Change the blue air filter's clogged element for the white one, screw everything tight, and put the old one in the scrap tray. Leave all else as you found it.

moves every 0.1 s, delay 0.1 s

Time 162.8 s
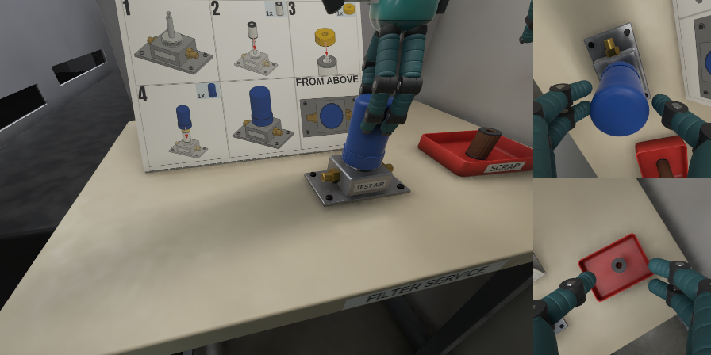C536 R597506337510592537596500472052t500465645i512534647m488534646e628467252 L534527323500600500505500600059t500539645i512463646m488462647e469469286 E500535

L500500500500448500500e500498500
L500500500499449500500
L500499500499449500500
L500500499500449500500
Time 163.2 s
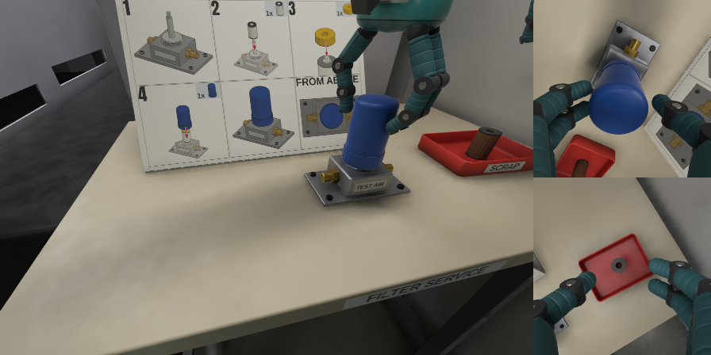C536 R597506337510592537596500472052t500465645i512534647m488534646e628467252 L534527323500600500433500574059t500539645i512463646m488462647e469469286 E500535

L500500500500448500500
L500500501500449500500e500499500
L500500500500449500500
L500500500500449500500
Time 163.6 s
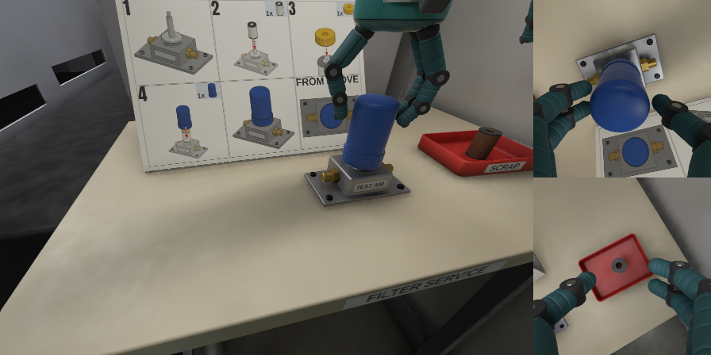C536 R597506337510592537596500472052t500465645i512534647m488534646e628467252 L534527323500600500400500504059t500539645i512463646m488462647e469469286 E500535

L500500500500448500500
L500500500500448500500
L500500500500449500500e499500500
L500500500500448500500
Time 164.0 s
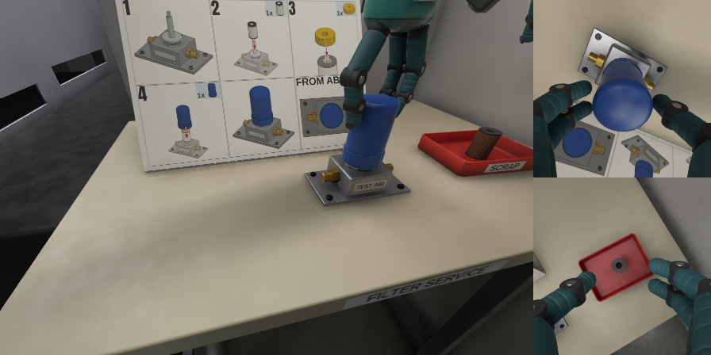C536 R597506337510592537596500472052t500465645i512534647m488534646e628467252 L534527323500600500434500425059t500539645i512463646m488462647e469470286 E500535

L500500500500449500500
L500500500500449500500
L500500500500448500500t500498500i500502500m500502500e499500500
L500500500500449499500t500495500i500503500m500504500
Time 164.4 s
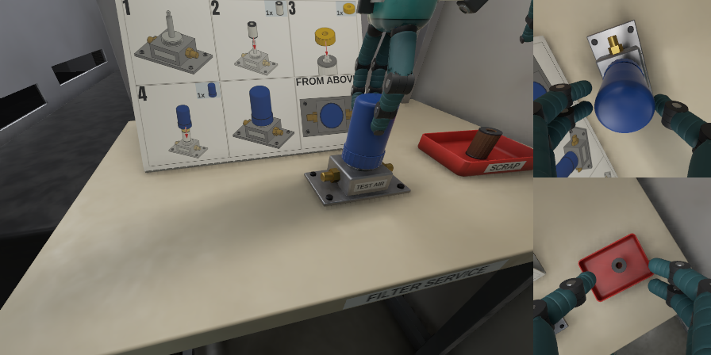C536 R597506337510592537596500472052t500465645i512534647m488534646e628467252 L534527323500600500507500400059t500539645i512463646m488462647e469471286 E500535

L500500500500449500500t500499500i500501500m500502500
L500500500500449500500i500505500m500505500
L500500500500450500500m500505500
L500500500500466500500i500505500m500505500e500499499
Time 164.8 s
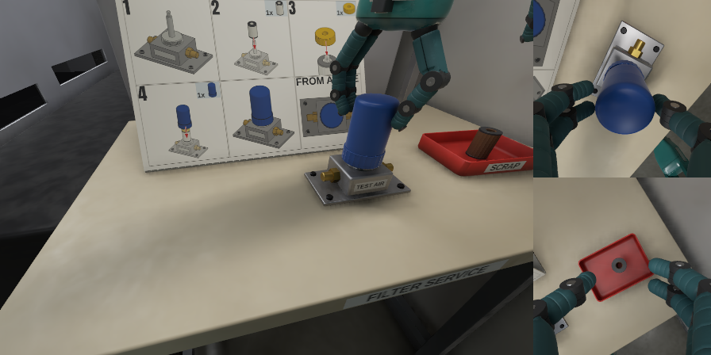C536 R597506337510592537596500472052t500465645i512534647m488534646e628467252 L534527323500600500575500433054t500537645i512466646m488466647e469472286 E500535

L500500500500487500500i500505500m500505500
Lt500496500i500503500
Lt500485497i500510498m500510497
L500500500500502500500t500499500i500501500m500501500
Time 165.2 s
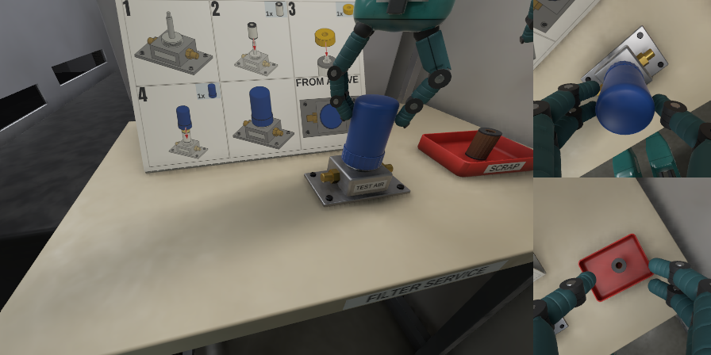C536 R597506337511592537596500472052t500465645i512534647m488534646e628467252 L534527322500600500587500451048t500536645i512471646m488471647e469472285 E500535

L500500500500518500500t500489498i500508498m500510498
L500500500500539500500t500478494i500517495m500519495
L500500500500550500500t500470490i500522493m500524492
L500500500500553500500
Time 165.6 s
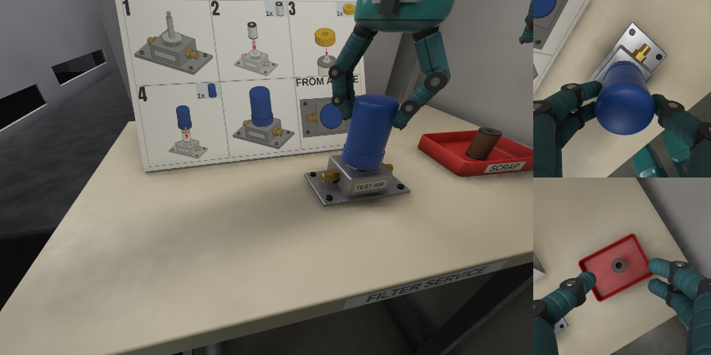C536 R597506337510592537596500472052t500465645i512534647m488534646e628467252 L534527323500600500569500428044t500534645i512473646m488473646e469472285 E500535

L499500500500552500500t500469490i500522493m500524492e499496501
L499500500501552500500
L498500500501553500500
L498500500500553500500
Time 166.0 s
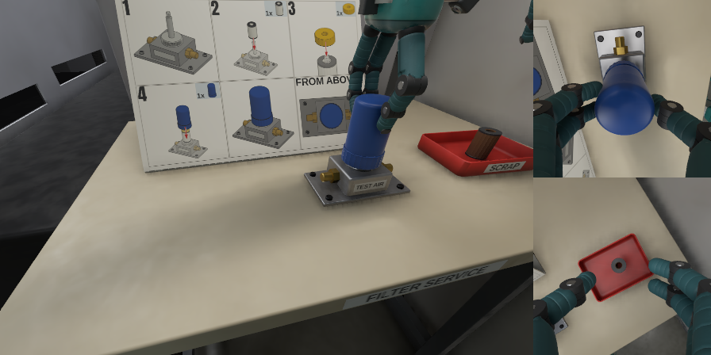C535 R598503337511592537595500470052t500465645i512534647m488534646e627464251 L535524324500600500494500400043t500533645i512474646m488473646e469467288 E500535

L498500501500552501500t500471490
L498500501500552501500e500495500
L497500501500553501500t500472491i500521493m500523492
L497500501500552500500
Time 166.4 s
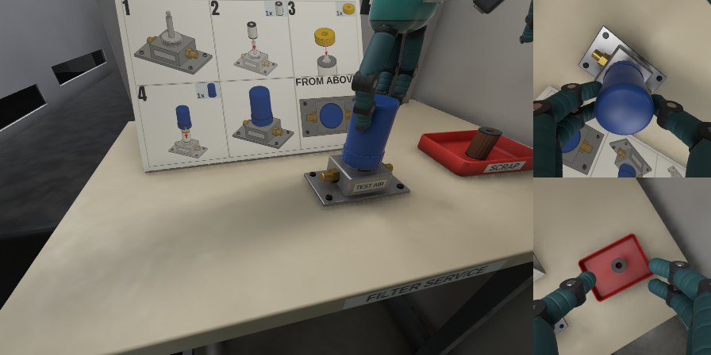C535 R598502337511592537595500470052t500465645i512534647m488534646e627464252 L535524324500600500424500435043t500533645i512473646m488473646e469466288 E500535

L497500502501552500500
L497500502501552500500
L497500502501553501500
L497500503500553501500e500496500
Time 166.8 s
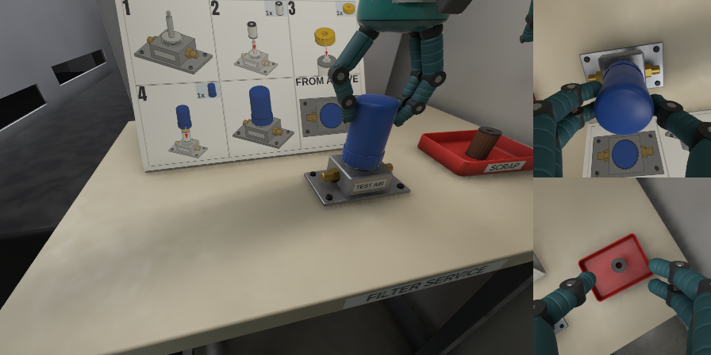C536 R597506337510592537596500472052t500465645i512534647m488534646e628467252 L534527322501600500400501507043t500533645i512473646m488473646e469470286 E500535

L497500503500552500500t500473492m500523493
L497500503501552500500
L498500503501552500500t500474492
L498500503501552500500t500475492
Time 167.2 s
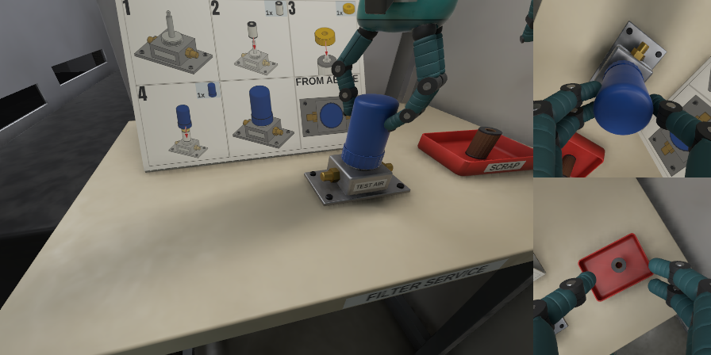C536 R597506337510592537596500472052t500465645i512534647m488534646e628467252 L534527322500600500436500577043t500532645i512473646m488472647e469469286 E500535

L499500503501543500500i500521494e501496499
L499500503501533501500t500476493
L499500503501528501500
L499500503500526500500
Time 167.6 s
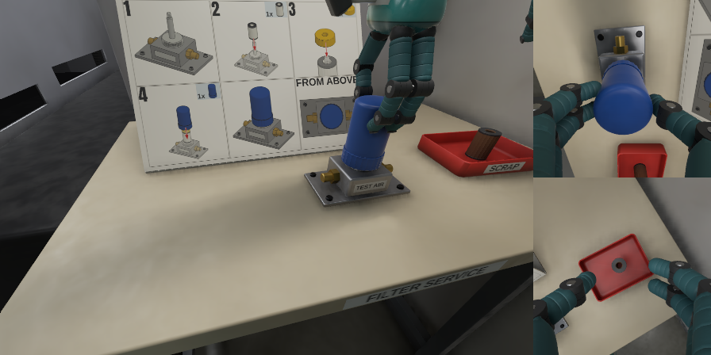C536 R597506337511592537596500472052t500465645i512534647m488534646e628467252 L534528322500600500496500600043t500532645i512472646m488472647e469469286 E500535

L499500503500526500500
L499500503501526500500
L499500503501517500500
L499500503501507500500t500477493i500521494m500522493
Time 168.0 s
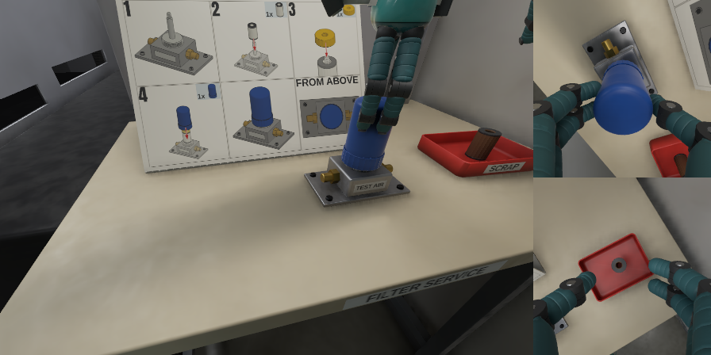C536 R597506337510592537596500472052t500465645i512534647m488534646e628467252 L534528322500600499535501594043t500532645i512472646m488473647e469469285 E500535

L498500503m500521493
hold
Lt500481495i500518495m500518495
Lt500492498i500508498m500508498
Lt500501500i500499500m500499500
Lt500502500i500498500m500498500
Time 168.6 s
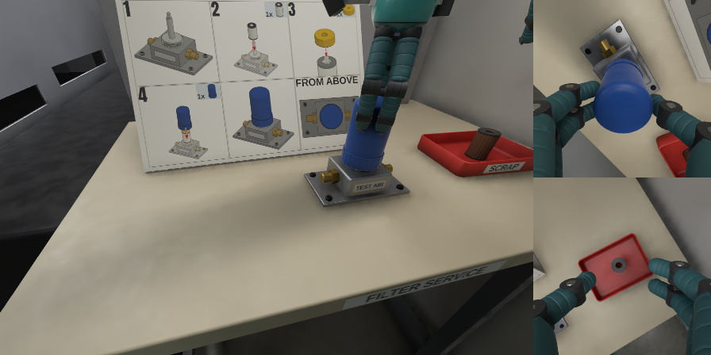C536 R597506337510592537596500472052t500465645i512534647m488534646e628467252 L534528322500600499539500592044t500533645i512471647m488472647e469469286 E500535

Lt500503500i500498500m500498500
Lt500504500i500497500m500498500
Lt500510501i500488500m500488500
Lt500515501i500483500m500480499
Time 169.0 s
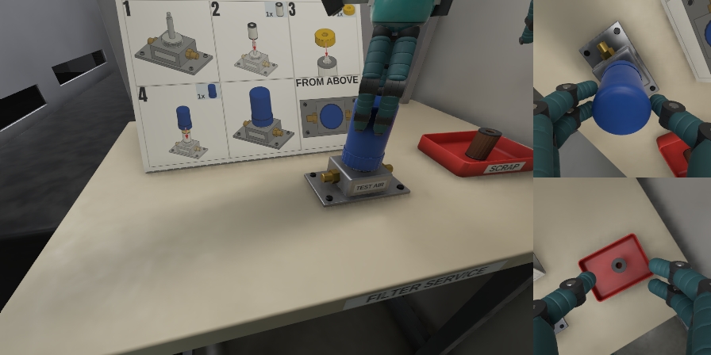C536 R597506337510592537596500472052t500465645i512534647m488534646e628467252 L534528322500600500540500591051t500536645i512468647m488468647e469469286 E500535

Lt500510500i500487500m500483499
Lm500492500
Lm500499500
L500499500m500502500
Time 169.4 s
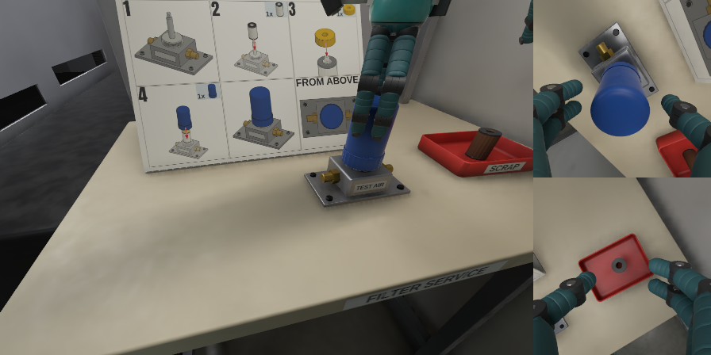C536 R597506337510592537596500472052t500465645i512534647m488534646e628467252 L534528323500600500540500591080t500549645i512453647m488451647e469469286 E500535

hold
L500496500
L500492500
L500485500
L500479499
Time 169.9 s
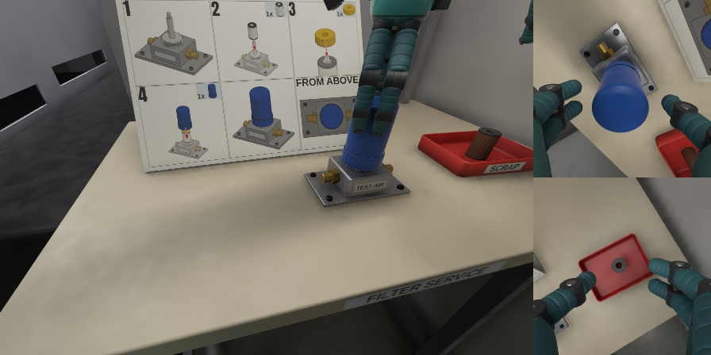C536 R597506337510592537596500472052t500465645i512534647m488534646e628467252 L534525323500600500540500591079t500548645i512453647m488452647e469467286 E500535

L497474499501499500500
L492473497501498500500e487483505
L482476495502495499500e471485509
L471482492504491498500e456492511
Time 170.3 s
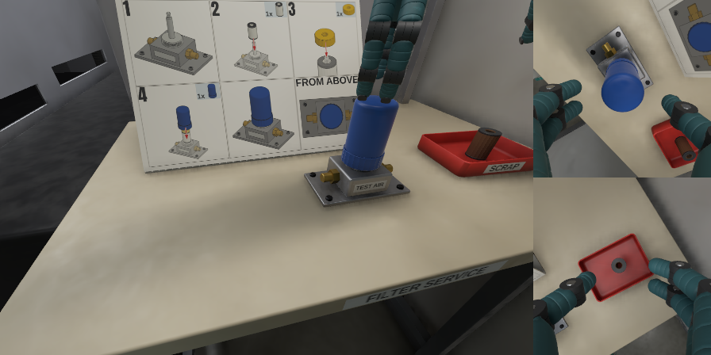C536 R597506337510592537596500472052t500465645i512534647m488534646e628467252 L531514322500600502538498592079t500549645i512453647m488452647e462460288 E500535

L461486488506487496500e444496509
L454490485507485495500
L451493485506485495500
L451495485506484495500
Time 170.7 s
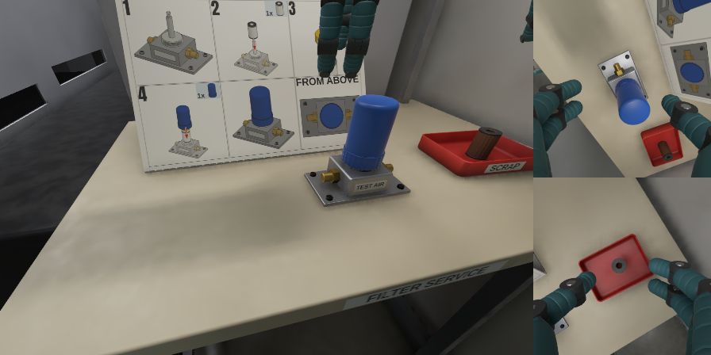C536 R597506337510592537596500472052t500465645i512534647m488534646e628467252 L513508316505599513518486597079t500549645i512453647m488452647e435459290 E500535

L451494485506484494500
L451494485506485494500
L455495486505486494500
L461496488504488494500
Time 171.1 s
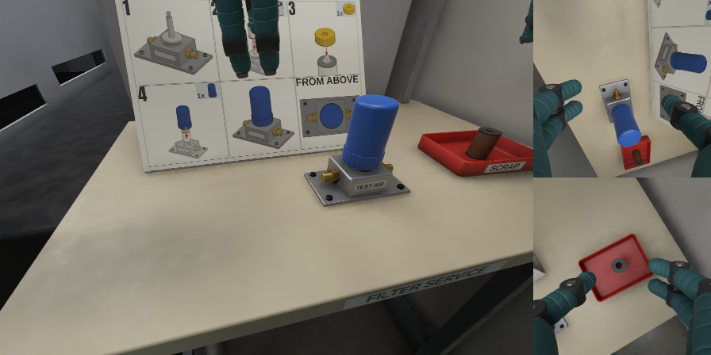C536 R597506337510592537596500472052t500465645i512534647m488534646e628467252 L492505310510596525494476597079t500549645i512453647m488452647e410460285 E500535

L472497492503491496500
L482498495502494498500
L492499497500497499500
hold
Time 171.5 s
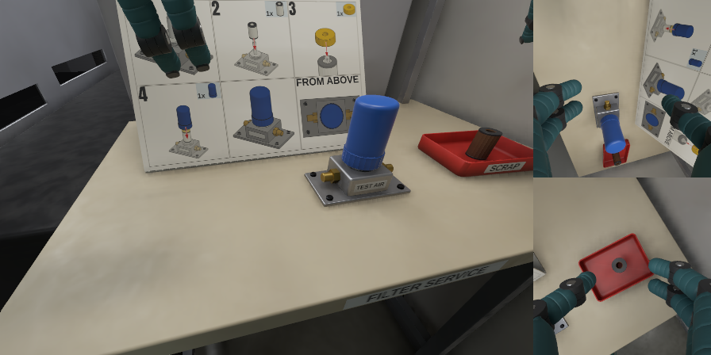C536 R597506337510592537596500472052t500465645i512534647m488534646e628467252 L481504307513594531481472594079t500549645i512453647m488452647e401460280 E500535

L500500500
hold
hold
hold
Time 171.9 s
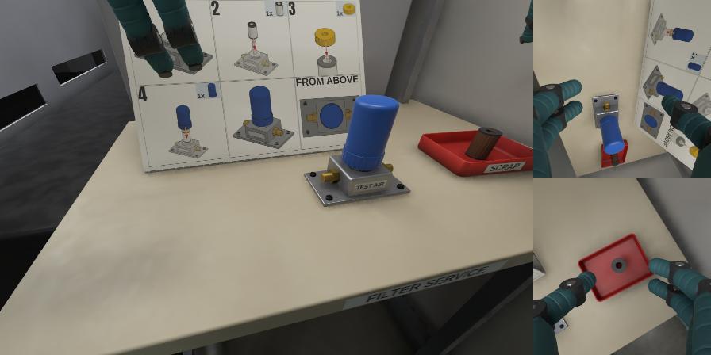C536 R597506337510592537596500472052t500465645i512534647m488534646e628467252 L481504307513595530480473594079t500549645i512453647m488452647e400460280 E500535

hold
hold
hold
hold
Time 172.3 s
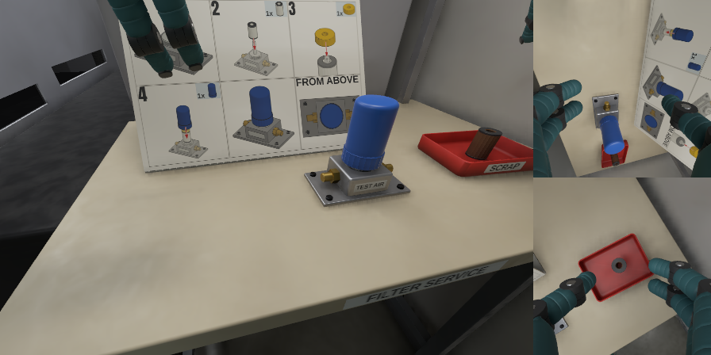C536 R597506337510592537596500472052t500465645i512534647m488534646e628467252 L481504307513595530480473594079t500549645i512453647m488452647e400460280 E500535

done
